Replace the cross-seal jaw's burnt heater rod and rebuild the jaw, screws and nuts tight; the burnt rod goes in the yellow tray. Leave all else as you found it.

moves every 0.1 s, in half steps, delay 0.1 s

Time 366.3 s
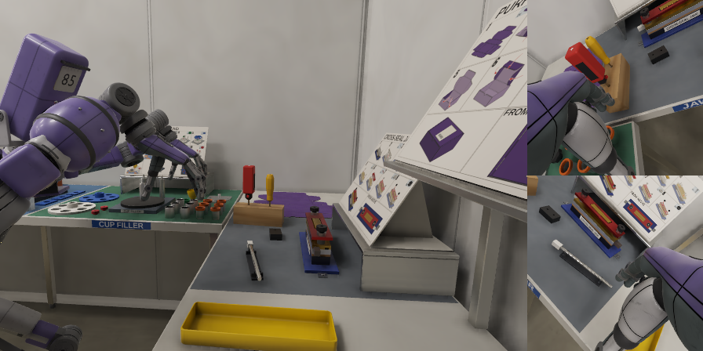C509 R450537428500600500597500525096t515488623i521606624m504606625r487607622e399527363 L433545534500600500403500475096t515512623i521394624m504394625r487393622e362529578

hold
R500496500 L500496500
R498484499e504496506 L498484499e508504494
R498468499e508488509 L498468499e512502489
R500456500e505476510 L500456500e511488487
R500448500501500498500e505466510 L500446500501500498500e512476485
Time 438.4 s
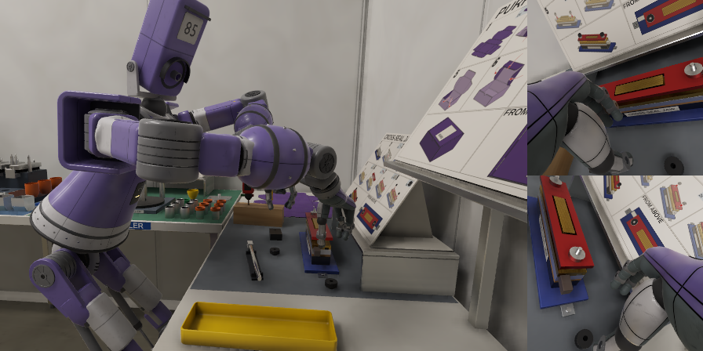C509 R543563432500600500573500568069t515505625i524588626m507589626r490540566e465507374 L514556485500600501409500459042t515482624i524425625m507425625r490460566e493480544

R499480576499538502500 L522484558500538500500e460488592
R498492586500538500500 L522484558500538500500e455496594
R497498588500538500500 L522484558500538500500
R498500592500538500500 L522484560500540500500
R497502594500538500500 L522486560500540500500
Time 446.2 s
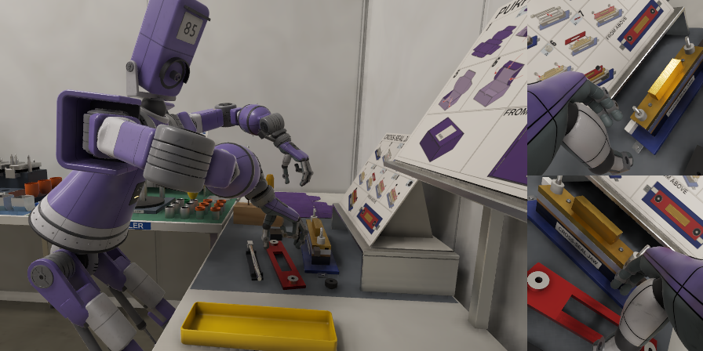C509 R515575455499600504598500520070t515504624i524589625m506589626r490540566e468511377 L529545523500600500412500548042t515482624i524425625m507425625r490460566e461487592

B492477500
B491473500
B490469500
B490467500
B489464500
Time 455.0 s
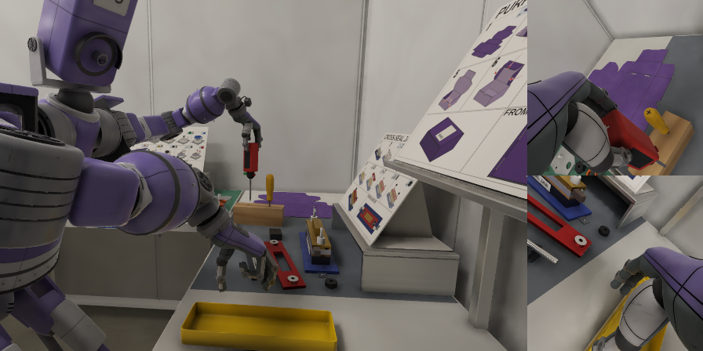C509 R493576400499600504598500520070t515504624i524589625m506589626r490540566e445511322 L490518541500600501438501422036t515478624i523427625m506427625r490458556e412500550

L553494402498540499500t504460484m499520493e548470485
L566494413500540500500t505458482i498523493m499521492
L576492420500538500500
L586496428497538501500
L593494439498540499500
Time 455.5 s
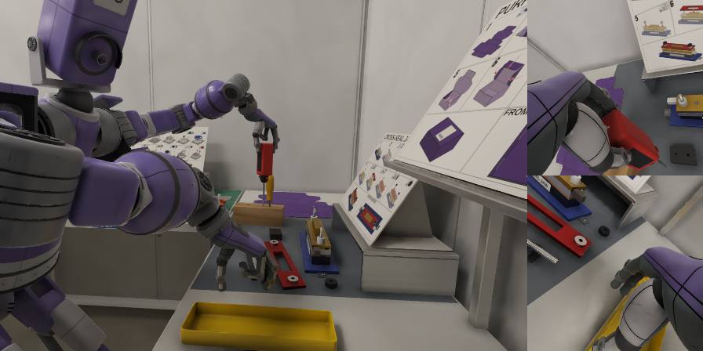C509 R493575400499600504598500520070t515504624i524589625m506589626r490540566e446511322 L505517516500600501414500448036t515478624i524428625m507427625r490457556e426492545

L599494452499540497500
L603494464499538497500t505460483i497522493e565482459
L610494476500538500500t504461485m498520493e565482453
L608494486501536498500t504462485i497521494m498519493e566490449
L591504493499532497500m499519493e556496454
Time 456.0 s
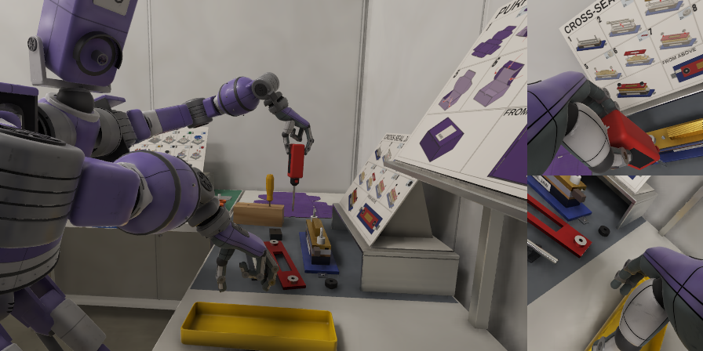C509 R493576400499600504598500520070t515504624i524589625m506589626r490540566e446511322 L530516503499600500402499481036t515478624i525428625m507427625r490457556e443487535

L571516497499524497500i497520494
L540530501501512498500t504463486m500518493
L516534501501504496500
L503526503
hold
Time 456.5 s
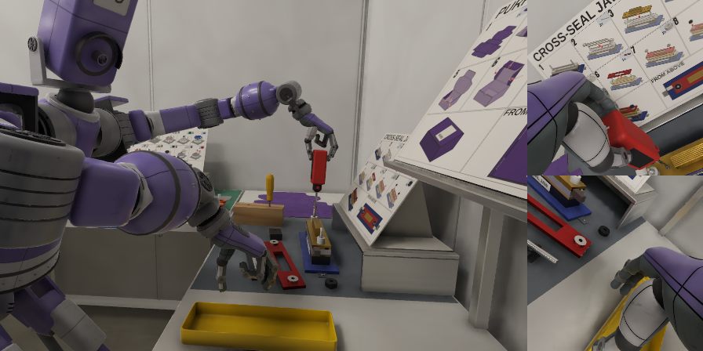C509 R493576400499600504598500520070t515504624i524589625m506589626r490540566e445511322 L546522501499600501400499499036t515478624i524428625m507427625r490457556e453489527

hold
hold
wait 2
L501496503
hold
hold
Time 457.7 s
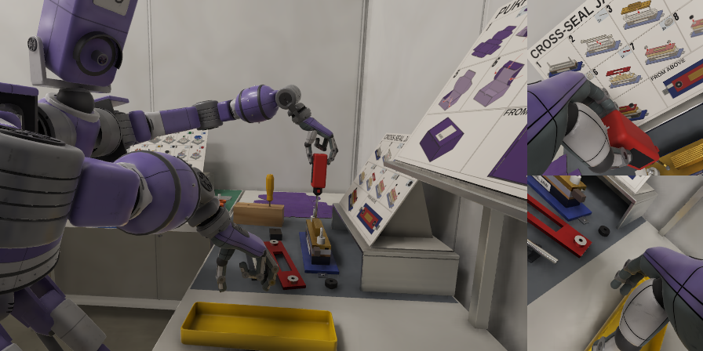C509 R493576400499600504598500520070t515504624i524589625m506589626r490540566e445511322 L546523501500600501400500499036t515478624i524428625m507427625r490457556e452490527

L497510501
L498510499
L500510500
L500512500
Lt505462485i498521494m499519493
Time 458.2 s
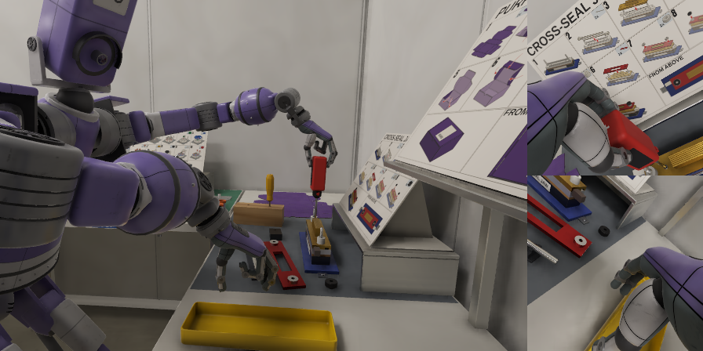C509 R492575400499600504598500520070t515504624i524589625m506589626r490540566e445511322 L545526501501600501400501499036t515478624i524428625m507427625r490457556e452491528

Lt505461484
hold
Lt505459484i497522494m499520493
hold
hold
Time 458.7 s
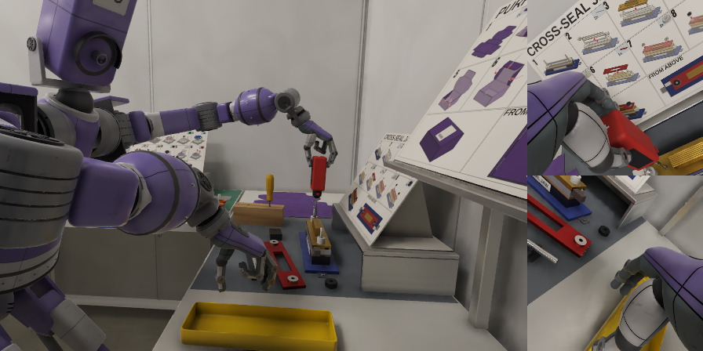C509 R492576400499600504598500520070t515504624i524589625m506589626r490540566e445511322 L545526501501600500400501499036t515478624i524428625m507427625r490457556e452491528

hold
L499510502
Lt506460484
hold
hold
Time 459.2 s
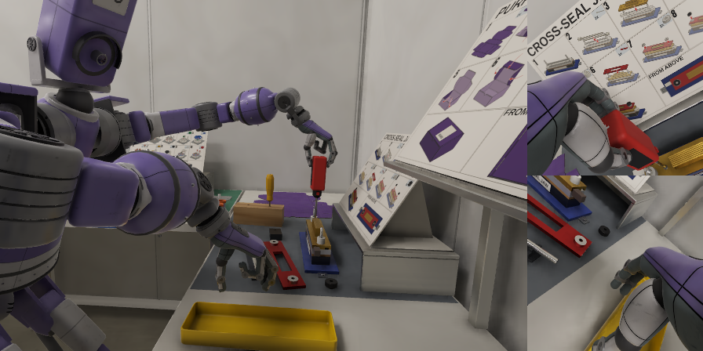C509 R492576400499600504598500520070t515504624i524589625m506589626r490540566e445511322 L545526501501600500400501499036t515478624i524428625m507427625r490457556e452491528

hold
hold
hold
hold
Lt505461485i497521494m498519494
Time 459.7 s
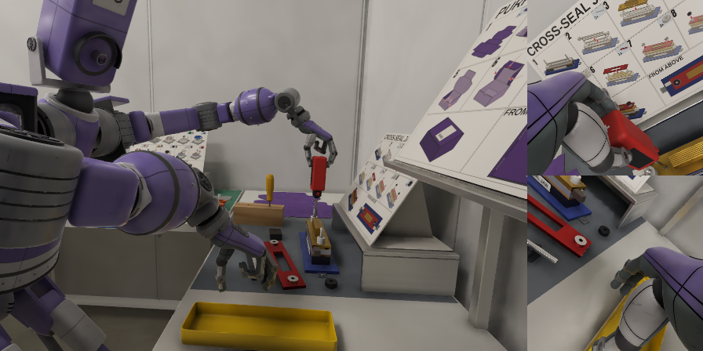C509 R492575400499600504598500520070t515504624i524589625m506589626r490540566e445511322 L545526501501600501400501499036t515478624i524428625m507428625r490457556e452491528

L499508502
hold
L502508501499500502500
Lt504460484i499522493m500519493
L500508500
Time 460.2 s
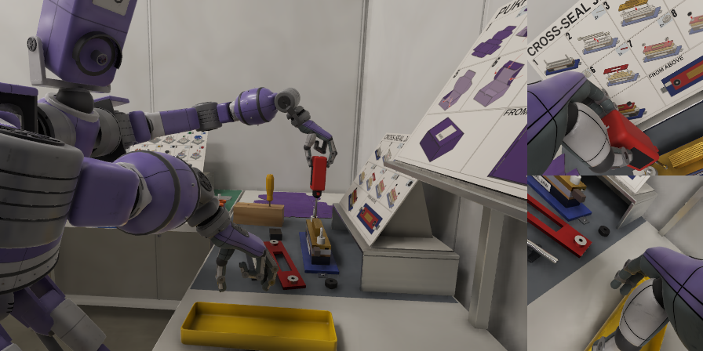C509 R492575400499600504598500520070t515504624i524589625m506589626r490540566e445511322 L545526501501600500400501499036t516478624i523427625m505428625r490457556e452491528

hold
hold
L499508502
hold
hold
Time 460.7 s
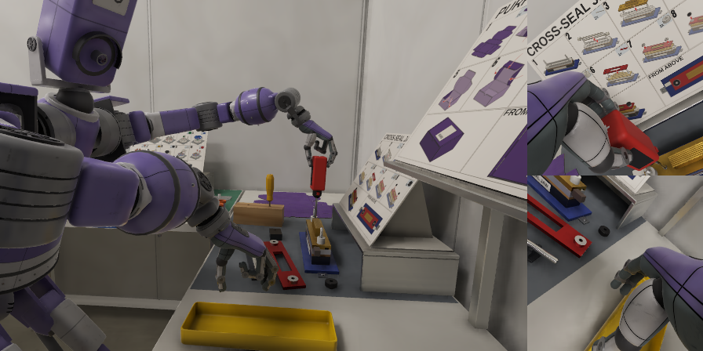C509 R492575400499600504598500520070t515504624i524589625m506589626r490540566e445511322 L545526501500600500400500499036t516478624i524428625m505428625r490457556e452491528

hold
hold
Lt503460484
hold
hold
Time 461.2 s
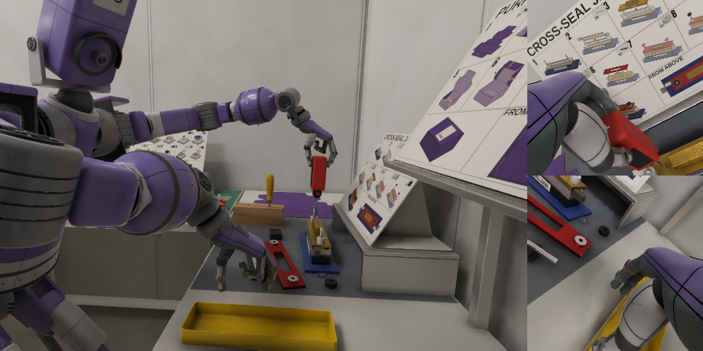C509 R492575400499600504598500520070t515504624i524589625m506589626r490540566e445511322 L545526501500600500400500499036t516478624i524428625m505428625r490457556e452491528

L499508502
hold
hold
L500508500
hold
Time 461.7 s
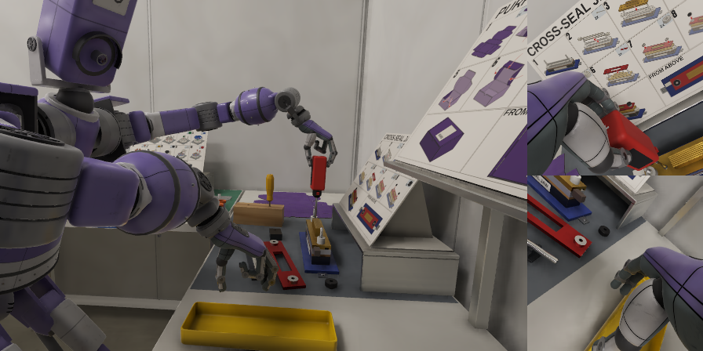C509 R492575400499600504598500520070t515504624i524589625m506589626r490540566e445511322 L545525501500600500400500499036t514478624i524428625m506428625r490457556e452491528

hold
hold
hold
hold
hold
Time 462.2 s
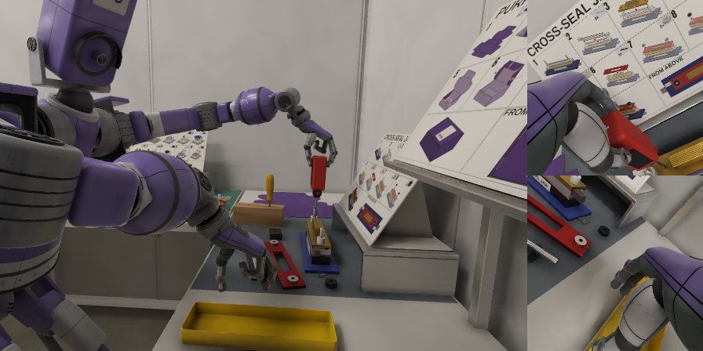C509 R492575400499600504598500520070t515504624i524589625m506589626r490540566e445511322 L545525501500600500400501499036t514478624i524428625m506428625r490457556e452491528

hold
hold
hold
hold
hold
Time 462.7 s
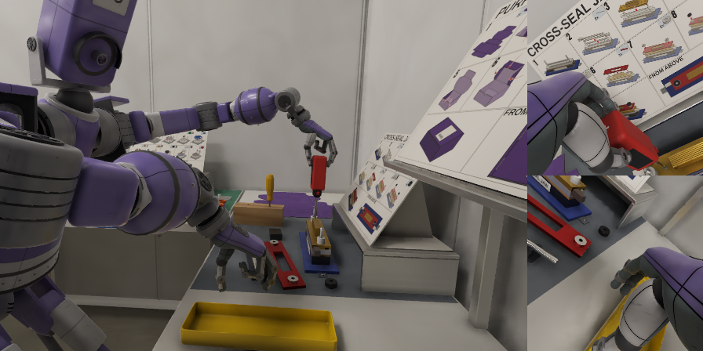C509 R492575400499600504598500520070t515504624i524589625m506589626r490540566e445511322 L545525501501600500400501499036t514478624i524428625m506428625r490457556e452491528

hold
hold
hold
hold
hold
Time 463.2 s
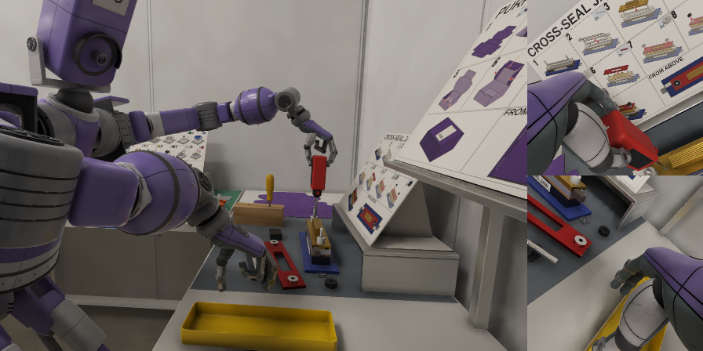C509 R492575400499600504598500520070t515504624i524589625m506589626r490540566e445511322 L545525501501600500400501499036t514478624i524428625m506428625r490457556e452491528

hold
hold
hold
hold
hold
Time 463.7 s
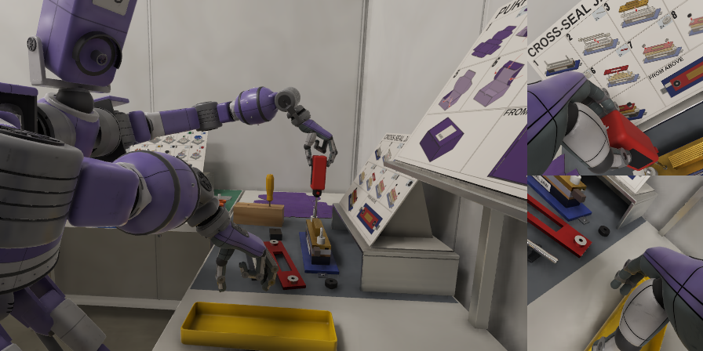C509 R492575400499600504598500520070t515504624i524589625m506589626r490540566e445511322 L545525501501600500400501499036t514478624i524428625m506428625r490457556e452491528

hold
hold
hold
hold
hold
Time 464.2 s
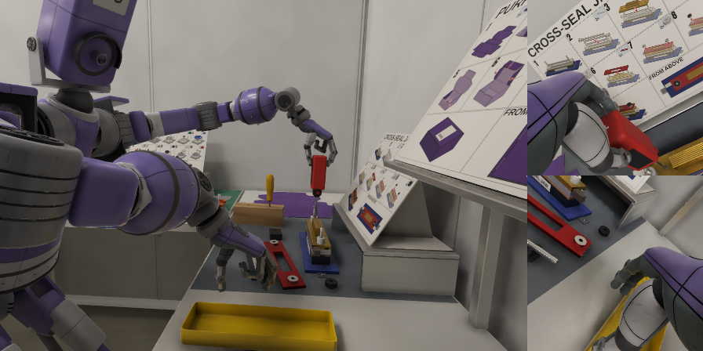C509 R492575400499600504598500520070t515504624i524589625m506589626r490540566e445511322 L545525501501600500400501499036t514478624i524428625m506428625r490457556e452491528

hold
hold
hold
hold
hold
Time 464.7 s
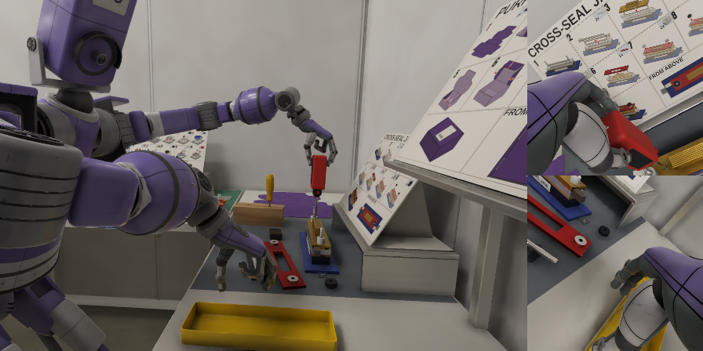C509 R492575400499600504598500520070t515504624i524589625m506589626r490540566e445511322 L545525501501600500400501499036t514478624i524428625m506428625r490457556e452491528

L499496502
L500478500
L501458496
L499446489
L498446468t505461485i497521494m500519493
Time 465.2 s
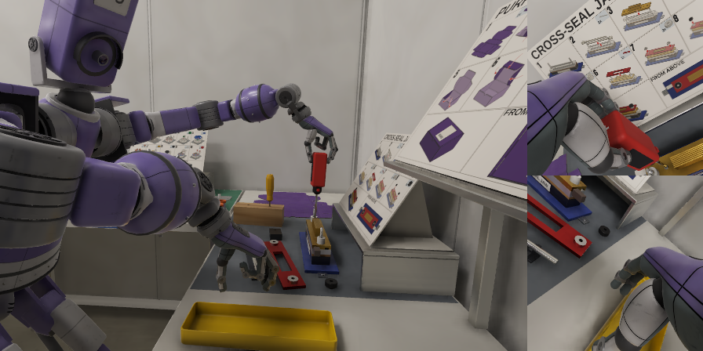C509 R493576400499600504598500520070t515504624i524589625m506589626r490540566e446511322 L546521501500600500400500499036t514478624i524428625m506428625r490457556e453490527

L499450442e515470474
L498468413e519474469
L495488397e522480465
L497506393500502500500e525492464
L498514402e525496464
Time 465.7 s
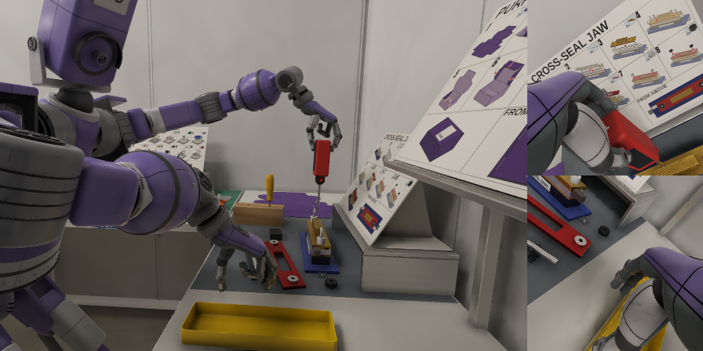C509 R493575400499600504598500520070t515504624i524589625m506589626r490540566e445511322 L545512484500600500400500499036t515478624i523428625m506428625r490457556e457484520

L498528425e520502473
L496536450
L498540476
L499538491
L500524500
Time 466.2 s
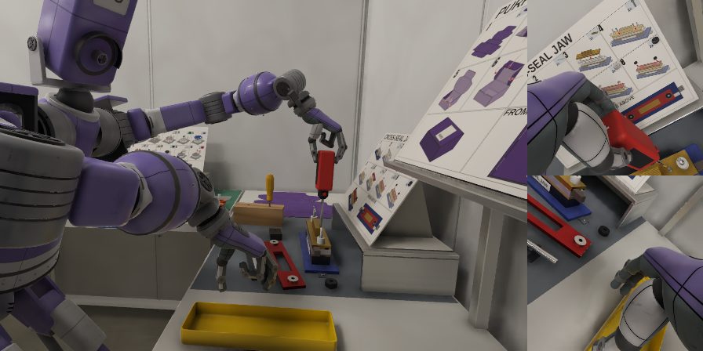C509 R493575400499600504598500520070t515504624i524589625m506589626r490540566e445511322 L544520467500600500400500500036t515478624i523428625m506428625r490457556e461485514

hold
hold
hold
L497502501
L497508503
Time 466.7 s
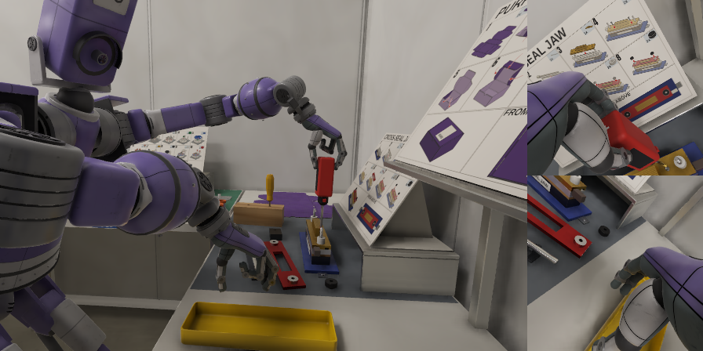C509 R493575400499600504598500520070t515504624i524589625m506589626r490540566e445511322 L544523467500600500400500500036t515478624i523428625m506428625r490457556e461486515

L497512503
L498512499
L499510497t503461485m500518493
L500510500
L499508502
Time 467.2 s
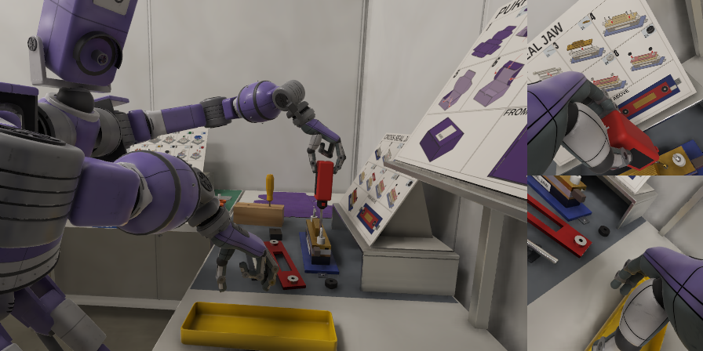C509 R493576400499600504598500520070t515504624i524589625m506589626r490540566e445511322 L543526467500600500400500500036t515478624i523428625m506428625r490457556e461488516

L499510502
L500510500
hold
hold
hold
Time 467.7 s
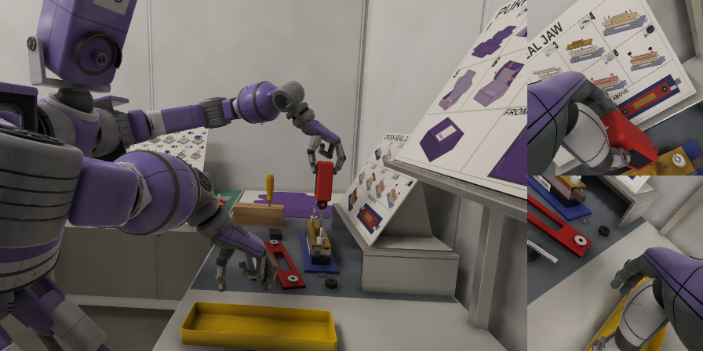C509 R492575400499600504598500520070t515504624i524589625m506589626r490540566e445511322 L543526467501600500400501500036t513478624i523428625m507427625r490457556e461488516

hold
L500508500
hold
hold
L499506502
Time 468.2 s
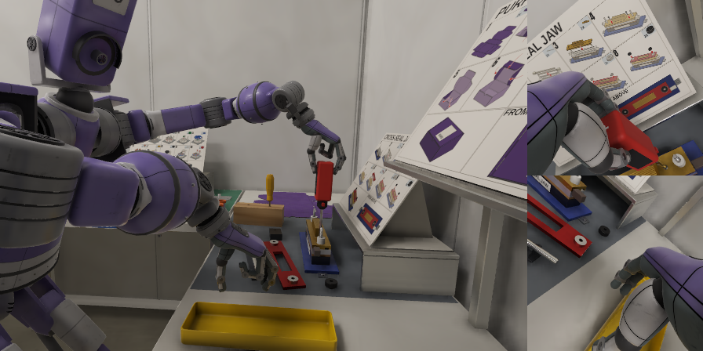C509 R492576400499600504598500520070t515504624i524589625m506589626r490540566e445511322 L543526467501600500400501500036t513478624i523428625m507427625r490457556e461488516

hold
hold
Lt506461485m499519493
hold
hold
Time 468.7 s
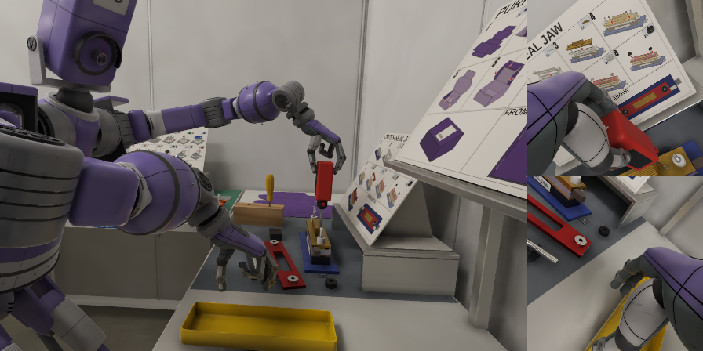C509 R493575400499600504598500520070t515504624i524589625m506589626r490540566e445511322 L543526468500600500400500500036t513478624i523428625m507427625r490457556e461488516

hold
hold
L500506500
hold
hold
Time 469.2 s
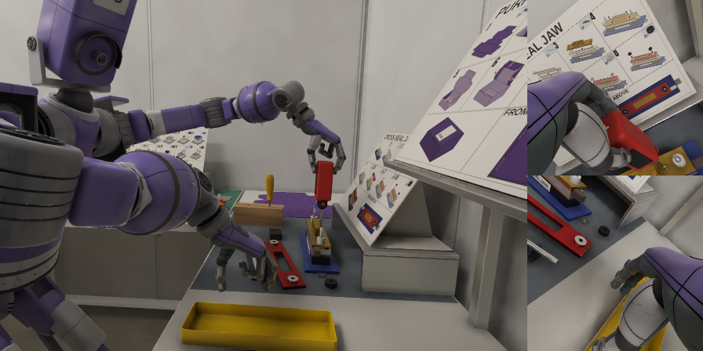C509 R492575400499600504598500520070t515504624i524589625m506589626r490540566e445511322 L543526468500600500400500500036t514478624i523428625m507428625r490457556e461488516

hold
hold
hold
hold
hold
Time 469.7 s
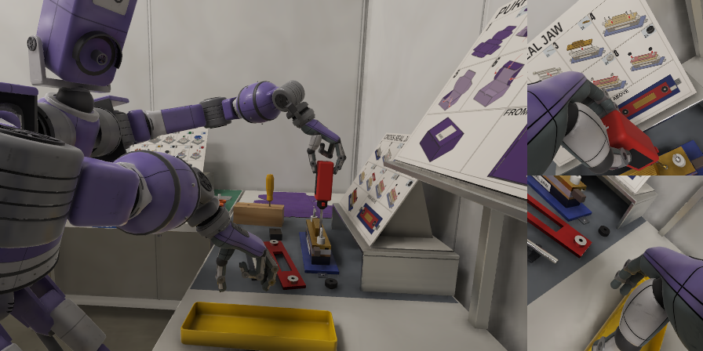C509 R493575400499600504598500520070t515504624i524589625m506589626r490540566e445511322 L543526467500600500400500500036t514478624i523428625m507428625r490457556e461488516

hold
hold
L500504500
hold
hold
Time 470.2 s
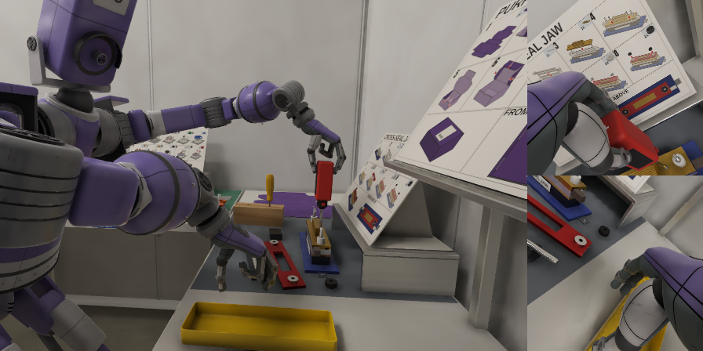C509 R493575400499600504598500520070t515504624i524589625m506589626r490540566e445511322 L543526467500600500400500500036t514478624i523428625m507428625r490457556e461488516

hold
hold
hold
hold
hold
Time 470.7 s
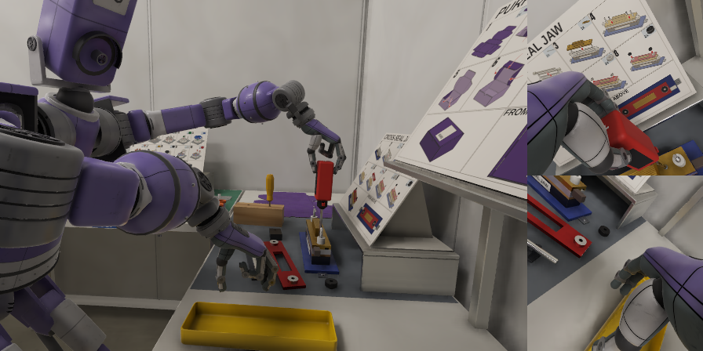C509 R493575400499600504598500520070t515504624i524589625m506589626r490540566e445511322 L543526467500600500400500500036t514478624i523428625m507428625r490457556e461488516

hold
hold
hold
hold
hold
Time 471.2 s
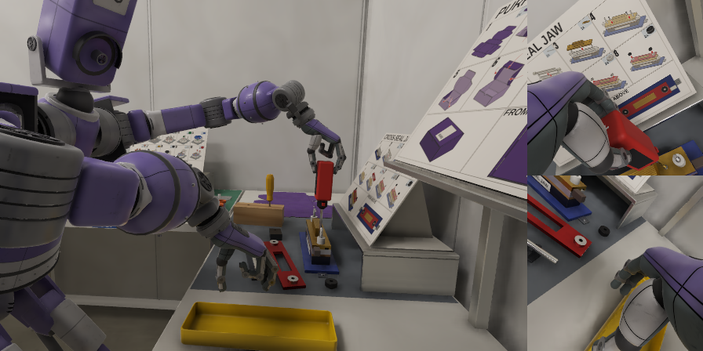C509 R493575400499600504598500520070t515504624i524589625m506589626r490540566e445511322 L543526467500600500400500500036t514478624i523428625m507428625r490457556e461488516

hold
hold
hold
hold
hold
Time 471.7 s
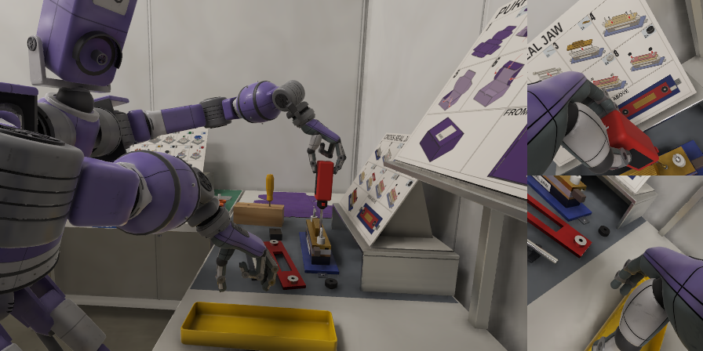C509 R493575400499600504598500520070t515504624i524589625m506589626r490540566e445511322 L543526467500600500400500500036t514478624i523428625m507428625r490457556e461488516

hold
hold
hold
hold
hold
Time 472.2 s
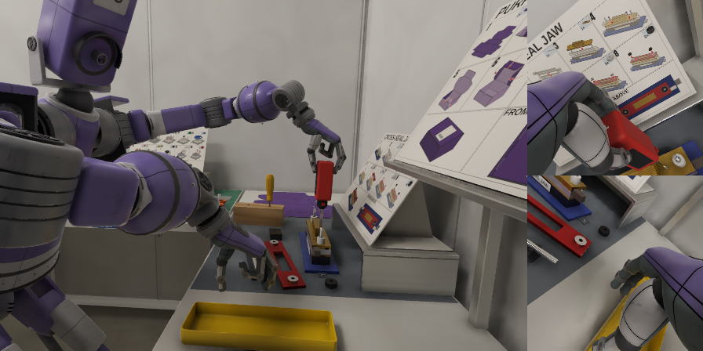C509 R493575400499600504598500520070t515504624i524589625m506589626r490540566e445511322 L543526467500600500400500500036t514478624i523428625m507428625r490457556e461488516

hold
hold
hold
hold
hold
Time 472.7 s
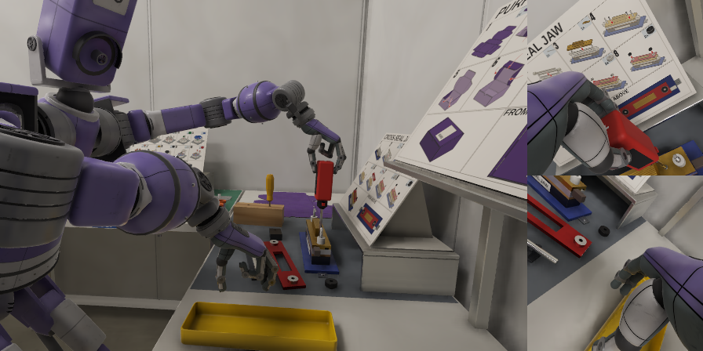C509 R493575400499600504598500520070t515504624i524589625m506589626r490540566e445511322 L543526467500600500400500500036t514478624i523428625m507428625r490457556e461488516

Lt506461485m499520493
hold
hold
hold
hold
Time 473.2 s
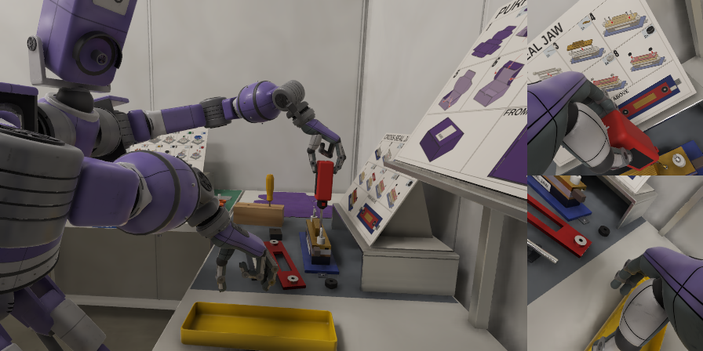C509 R493575400499600504598500520070t515504624i524589625m506589626r490540566e445511322 L543526467500600500400500500036t515478624i523428625m506428625r490457556e461488516

hold
hold
L499508502
hold
hold
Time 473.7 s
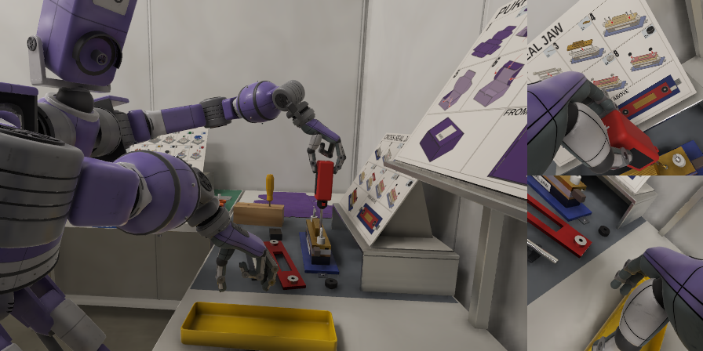C509 R493575400499600504598500520070t515504624i524589625m506589626r490540566e445511322 L543526467500600500400500500036t515478624i523428625m506428625r490457556e461488516

L500510500
hold
hold
hold
hold
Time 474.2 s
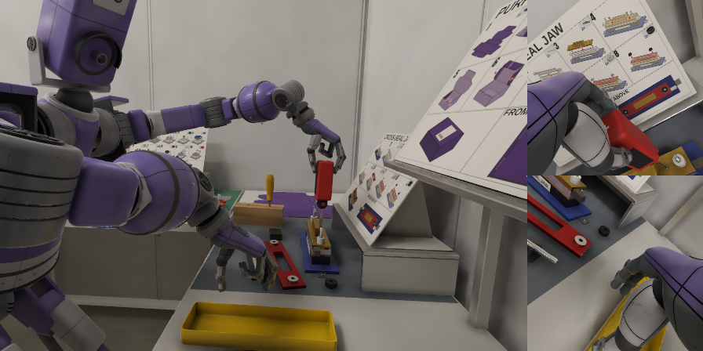C509 R492575400499600504598500520070t515504624i524589625m506589626r490540566e445511322 L543526467501600500400501500036t515478624i523428625m506428625r490457556e461488516

hold
hold
hold
hold
hold
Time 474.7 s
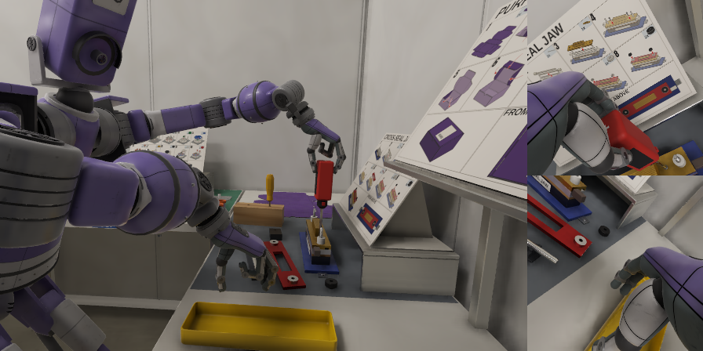C509 R492575400499600504598500520070t515504624i524589625m506589626r490540566e445511322 L543525467501600500400501500036t515478624i523428625m506428625r490457556e461488516

L500514500t504461485i499521494m499519493
hold
hold
hold
hold
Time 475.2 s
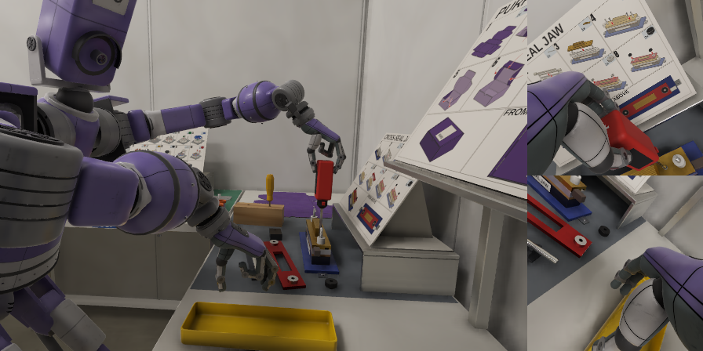C509 R492575400499600504598500520070t515504624i524589625m506589626r490540566e445511322 L543525467501600500400501500036t515478624i524428625m506428625r490457556e461488516

hold
hold
hold
Lt504462486i498520494
hold
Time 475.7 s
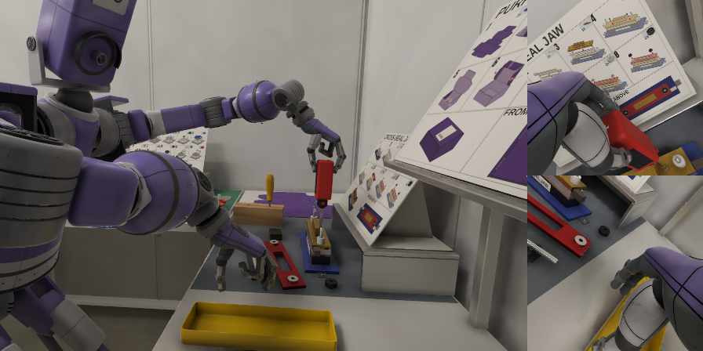C509 R492575400499600504598500520070t515504624i524589625m506589626r490540566e445511322 L543525467501600500400501500036t515478624i524428625m506428625r490457556e461488516

hold
hold
hold
hold
hold
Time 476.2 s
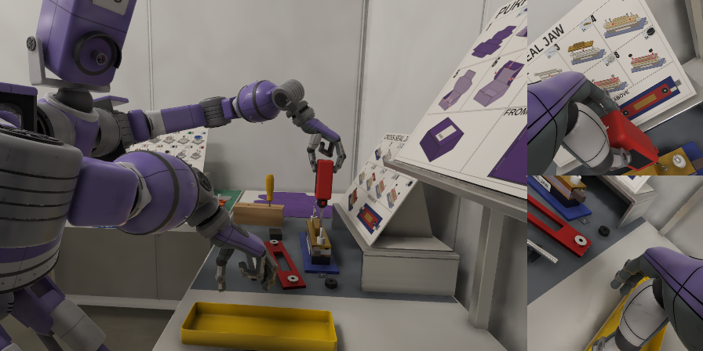C509 R492575400499600504598500520070t515504624i524589625m506589626r490540566e445511322 L543525467501600500400501500036t514479624i525428625m506428625r490457556e461488516

hold
hold
hold
hold
Lt506462486i497520494
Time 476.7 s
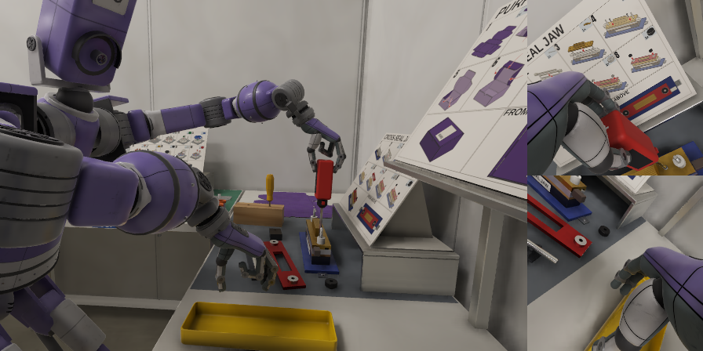C509 R492575400499600504598500520070t515504624i524589625m506589626r490540566e445511322 L543525467501600500400501500036t514479624i525428625m506428625r490457556e461488516

hold
hold
Lt506461485i498521494
hold
hold
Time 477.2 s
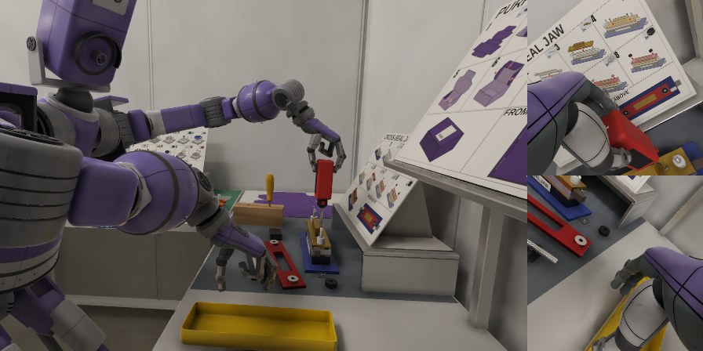C509 R492575400499600504598500520070t515504624i524589625m506589626r490540566e445511322 L543525467501600500400501500036t514479624i524428625m506428625r490457556e461488516

Lt506460484
hold
hold
hold
hold
